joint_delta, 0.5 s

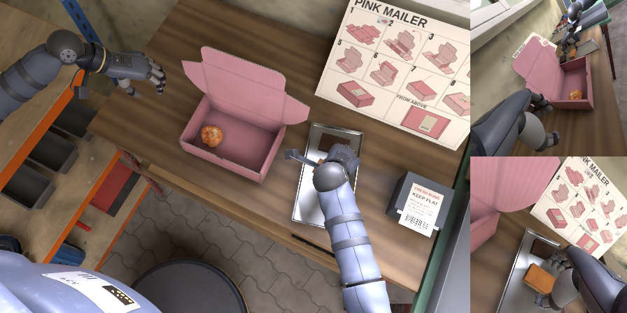R joints 42 42 -55 90 28 -62 50, 609 -251 46, 0 0 -100, 100 -9 0, 63, tips 15 8 125, 21 86 126, 4 86 125, -13 86 122, -28 88 109. L joints 41 55 -37 102 82 -66 -23, 542 242 189, 5 -6 -100, -60 80 -8, 41, tips 15 -19 124, 21 -75 125, 4 -76 126, -12 -75 121, -27 -78 110. Torso joints 767. Base. Camera 219 -228 981, 31 22 -93, 46 -89 -6

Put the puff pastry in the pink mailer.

R480483495464476537504501t500500500i500500500m500500499r500500500l500500500 L500500500499500500500501t500499500i500500500m500500500r500501500 B500500500
